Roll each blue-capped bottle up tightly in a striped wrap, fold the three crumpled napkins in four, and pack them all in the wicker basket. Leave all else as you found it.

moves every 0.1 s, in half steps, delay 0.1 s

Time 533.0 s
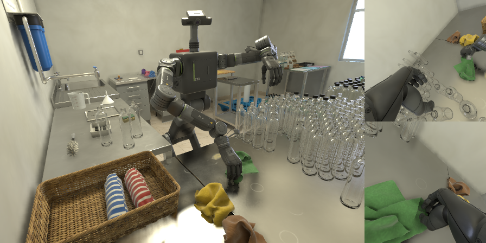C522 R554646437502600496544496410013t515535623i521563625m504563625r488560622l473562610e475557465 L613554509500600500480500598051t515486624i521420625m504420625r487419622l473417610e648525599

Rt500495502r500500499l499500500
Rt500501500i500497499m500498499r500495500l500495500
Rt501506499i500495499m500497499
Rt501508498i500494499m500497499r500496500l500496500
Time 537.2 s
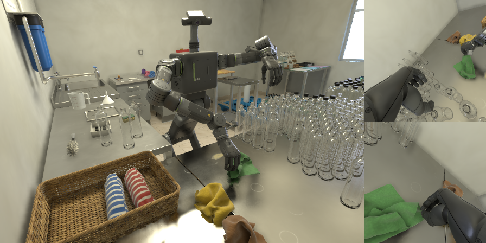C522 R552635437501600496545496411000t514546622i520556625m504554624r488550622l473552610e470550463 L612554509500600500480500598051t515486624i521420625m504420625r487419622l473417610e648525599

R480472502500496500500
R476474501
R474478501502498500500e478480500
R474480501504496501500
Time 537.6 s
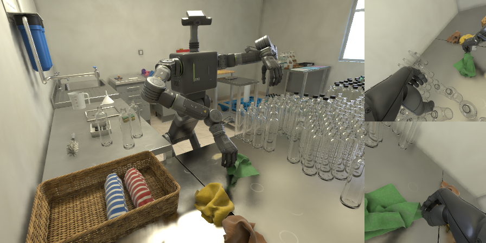C522 R548630437501600496547496412000t514546622i520556625m504554624r488550622l473552610e464547463 L612554509500600500480500598051t515486624i521420625m504420625r487419622l473417610e648525599

R473480499
R474484501502496502500
R475486499502498502500
R480490500502498502500
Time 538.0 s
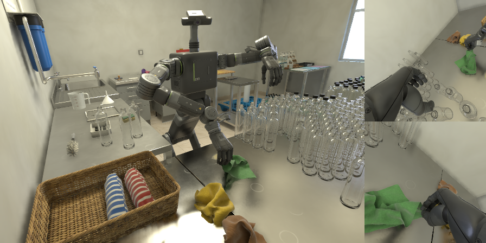C522 R543627437501600498549498413000t514546622i520556625m504554625r488550622l473552610e459543463 L612554509500600500480500598051t515486624i521420625m504420625r487419622l473417610e648525599

R484494501502498502500
R492496502
hold
hold
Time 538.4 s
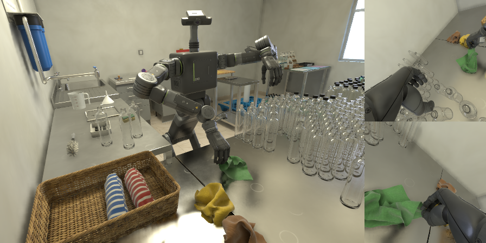C522 R539626437500600500550500413000t514546622i520556625m504554625r488550622l473552610e456542464 L612554509500600500480500598051t515486624i521420625m504420625r487419622l473417610e648525599

hold
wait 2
R503498504 B501500498
R508498509500498500500 B503500495
R513498512500496500500 B505500491
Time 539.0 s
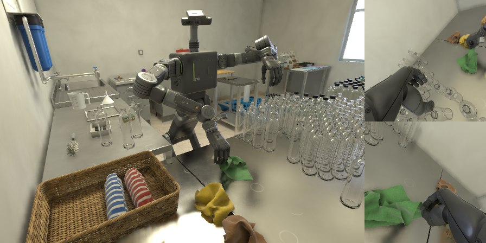C522 R539626437500600500550500413000t514546622i520556625m504554625r488550622l473552610e456542464 L612554508500600500480500598051t515486624i521420625m504420625r487419622l473417610e648525598

R517498515500494500500 B507501487
R522498520500492500500 B508501483
R525498523500492500500 B509501481
R528498525500492500500 B510501480
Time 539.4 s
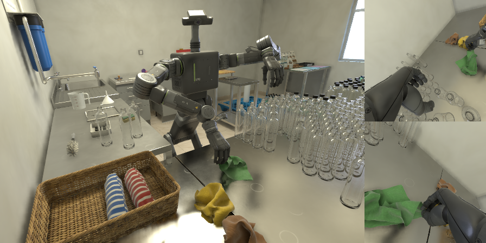C522 R540626437500600500550500413000t514546622i520556625m504554625r488550622l473552610e456543464 L611554502500600500484500599051t515486624i521420625m504420625r487419622l473417610e650525592

R528498527500492500500e519496494 B511501478
R528498527500490500500 B512501478
R528498525500490500500 B511501479
R525498523500492500500 B510500480
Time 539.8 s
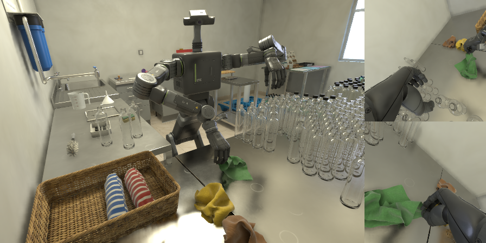C522 R540626437500600500550500413000t514546622i520556625m504554625r488550622l473552610e456543463 L609554493500600500490500600051t515486624i521420625m504420625r487419622l473417610e654525580

R523498524500492500500 B510500481
R519496523500494498500 B509501484
R518498517500494498500 B507501487
R513498514500496500500 B504500491
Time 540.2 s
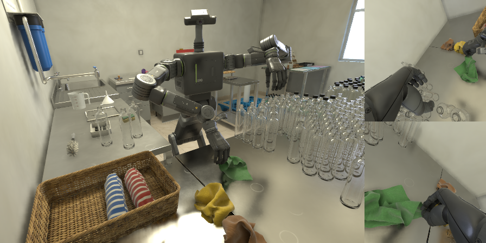C522 R539626437500600500550500413000t514546622i520556625m504554625r488550622l473552610e455543463 L607554485500600500495500600051t515486624i521420625m504420625r487419622l473417610e656525569

R506496509 B502500494
hold
hold
hold
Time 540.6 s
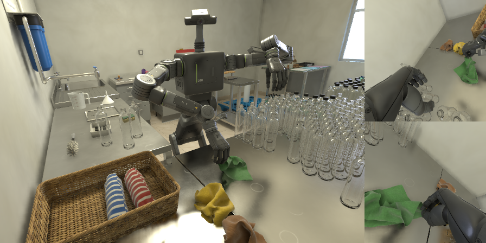C522 R539626437500600500550500413000t514546622i520556625m504554625r488550622l473552610e455544463 L606554483500600500497500600051t515486624i521420625m504420625r487419622l473417610e657525566

R500500500
hold
hold
hold
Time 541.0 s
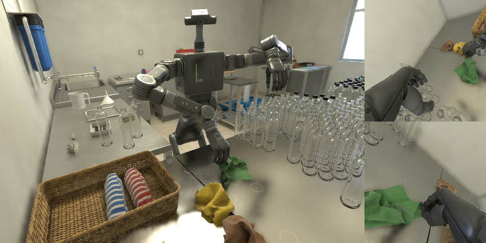C522 R539626437500600500550500413000t514546622i520556625m504554625r488550622l473552610e455544463 L606554483500600500497500600051t515486624i521420625m504420625r487419622l473417610e657525566

R498498502502498498500
R498500500505496493500
R496502499508492488500
R496504499509490486500
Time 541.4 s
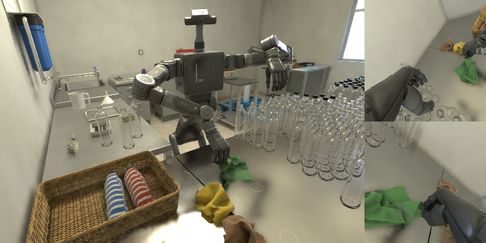C522 R539626437503600502551501414000t514546622i520556625m504554625r488550622l473552610e454544463 L606554483500600500497500600051t515486624i521420625m504420625r487419622l473417610e657525566

R496506499511488484500
R496506499513486481500
R496506499513486481500
R498504498511488484500
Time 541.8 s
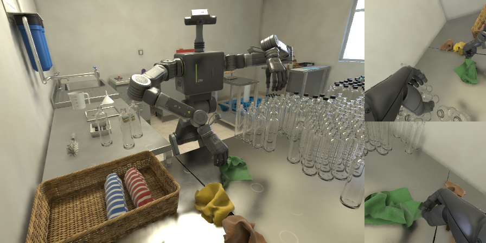C522 R539628437514598511559501419000t514546622i520556625m504554625r488550622l473552610e449544465 L606554483500600500497500600051t515486624i521420625m504420625r487419622l473417610e657525566

R498502500507492486500
R498500500506494491500
hold
hold
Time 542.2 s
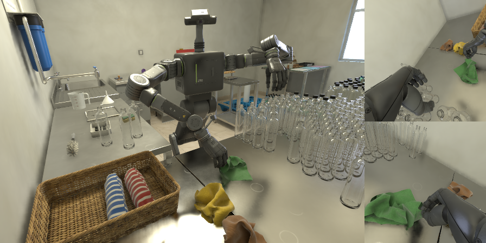C522 R539628437521596517563500423000t514546622i520556625m504554625r488550622l473552610e447544465 L606554483500600500497500600051t515486624i521420625m504420625r487419622l473417610e657525566

R498500502500500498500
hold
hold
R500496502
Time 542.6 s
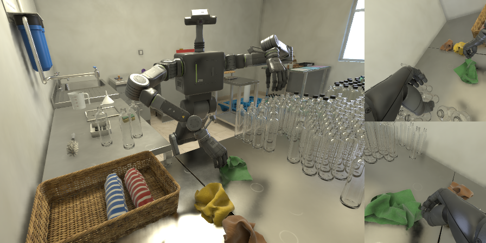C522 R539628437522596518564500423000t514546622i520556625m504554625r488550622l473552610e447544466 L606554483500600500497500600051t515486624i521420625m504420625r487419622l473417610e657525566

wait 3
L498502498
L493512485500498502500
L486530462503496505500e491506467
L478554439504494509500e484506450
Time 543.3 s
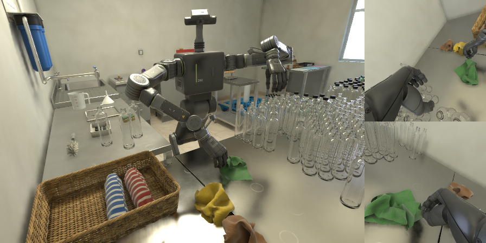C522 R539628437522596517563500423000t514546622i520556625m504554625r488550622l473552610e447544466 L605556481499600500496500600051t515486624i521420625m504420625r487419622l473417610e657525565

L470578420504494511500e477514435
L461604410504492509500e465524417
L454624403504490507500e455528409
L448646404503492504500e444536403
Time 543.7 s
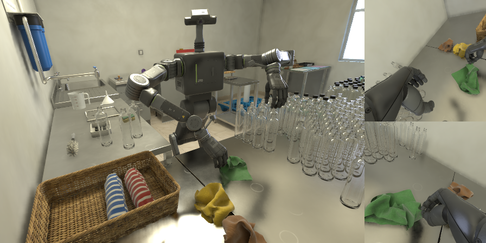C522 R539628437522596518563500423000t514546622i520556625m504554625r488550622l473552610e447544466 L599573465492600504491495600052t515486624i521420625m504420625r487419622l473417610e652528552

L443656411500494502500e434542403
L442662424500498498500e424546407
L440662437497502495500e417548415
L440648447492506491500e413546424
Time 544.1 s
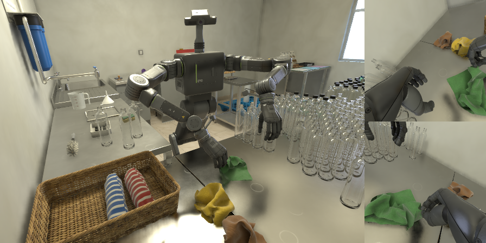C522 R539628437522596518563500423000t514546622i520556625m504554625r488550622l473552610e447544466 L588605447491599506489493599052t515486624i521420625m504420625r487419622l473417610e639536533

L441632461490510490500e418546439
L445608470490512492500e423542450
L451584477490512492500e431534463
L460562484491512494500e443526473
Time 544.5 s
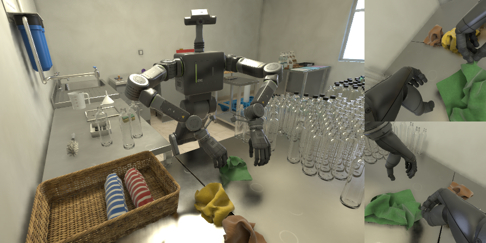C522 R539628437522596518563500423000t514546622i520556625m504554625r488550622l473552610e447544466 L576630439497600502495498600052t515486624i521420625m504420625r487419622l473417610e622544519

L472540491493510495500e460520482
L485520497e478512490
Le491506496
L500500502
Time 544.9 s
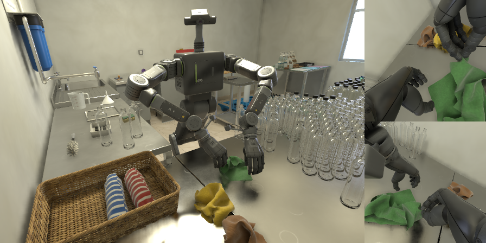C522 R539628437522596518563500423000t514546622i520556625m504554625r488550622l473552610e447544466 L571638437500600498501502600052t515486624i521420625m504420625r487419622l473417610e614548515

hold
hold
L500500502t500501500i500499500m500499500r500499500
L498506502t500502500i500498500m500498500r500498500l500498500e499516504
L497512505e499524506
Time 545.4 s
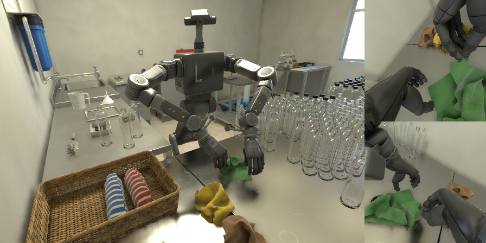C522 R539628437522596518563500423000t514546622i520556625m504554625r488550622l473552610e447544466 L571639437500600498501502600052t514487624i521420625m504419625r487419622l473417610e614549515

L497518507t501503500i500498500m500498500r500498500l500498500e499528506
L499520504i500497500m500498500r500498500l500498500
L499524504
L500520502t500502500r500498500
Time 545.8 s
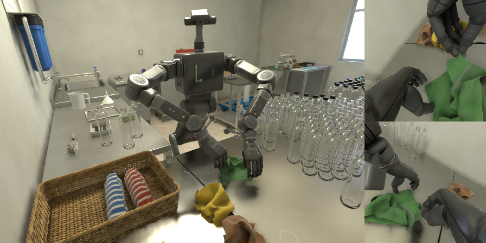C522 R539628437522596518563500423000t514546622i520556625m504554625r488550622l473552610e447544466 L571643437500600498501502600058t515490624i521417625m504417625r487416622l473414610e614554516

R500498502 L498520502m500499500
L500514502
L500510502t500498500i500502500m500502500r500502500l500501500
Lt500494500i500503500m500501500r500507500l500506500e499514504
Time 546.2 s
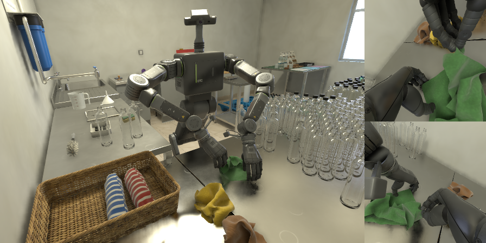C522 R539628437522596518563500423000t514546622i520556625m504554625r488550622l473552610e447544466 L570646437500600498501502600060t515491624i521416625m504416625r487415622l473413610e612557516

Lt500497500m500502500r500502500l500500499
L502504502498500500500t500495500i500503500r500505500l500504499
Lt501486499i500507500m500504500r500504500l500504500
Lt502474496i500513499m500507499l500505500
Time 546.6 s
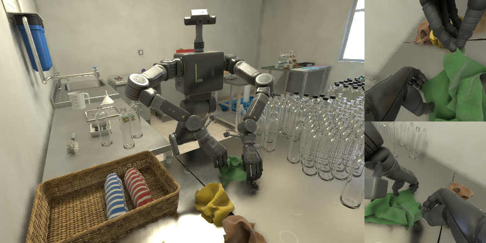C522 R539628437522596518563500423000t514546622i520556625m504554625r488550622l473552610e447544466 L570646437500600498501502600055t515489624i521420625m504418625r487420622l473418609e612558517

L502504502t503468493i500516498m500510499r500504500l500504500
L502502500t502476493i500514497m500510498r500506500l500506500
Lt501490498i500509499m500508499r500508500l500508500
Lt499503502i500503500m500506500r500509500l500509500
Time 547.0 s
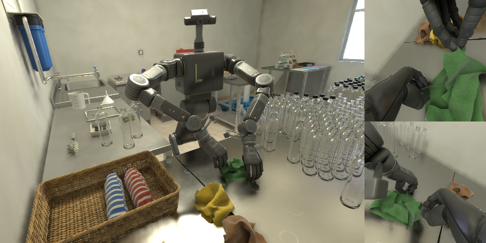C522 R539629437522596518564500423000t514546622i520556625m504554625r488550622l473552610e447544466 L571647437500600498501502600007t517456617i521438622m504429623r487427622l473425609e612559517

L500498502t499507504i500500501m500503501l500507500
L500498502498500500500t499509504i500497501m500500501r500502500l500502500
L500498500t499511504i500495502m500499501r500499500l500499500
Lt499512503i500494502m500498501r500497500l500497500
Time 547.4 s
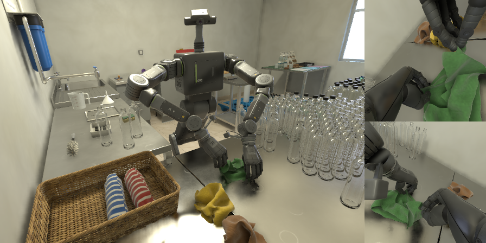C522 R539628437522596518563500423000t514546622i520556625m504554625r488550622l473552610e447544466 L570647436500600497501503600012t516463621i521438624m504433624r487434622l473432609e612559517

Lt499509502i500498501m500501501r501500500l500499500
L500502502t500502501i500499500m500499500r500504500l500504500
Lt500495499i500503499m500501499
L500502502t501485496i500508498m500503499
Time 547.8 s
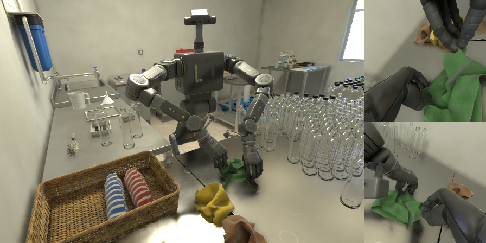C522 R539628437522596518563500423000t514546622i520556625m504554625r488550622l473552610e447544466 L570647436500600497501503600020t515468623i521434625m504432625r487435622l472433609e612559517

Lt503476491i499512496m500506498
L502500500498500500500t503479491i499511496m500506498
Lt502486494i500509498m500505499r500502500l500502500
L502498502t502487494i500510497
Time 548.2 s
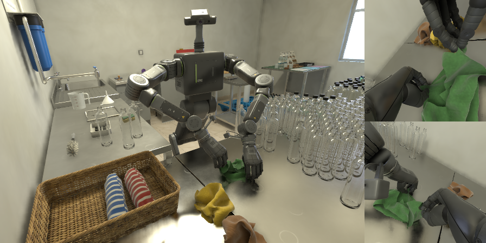C522 R539628437522596518563500423000t514546622i520556625m504554625r488550622l473552610e447544466 L570647436500600496501504600000t516454619i520440623m504438623r487437622l472435609e611559517

L500498500t502487494i500511497m501504500r500503500l500502500
Lt502486493i499513496m501505499r500503500l500503500
Lt502485493
Lr500502500l500502500
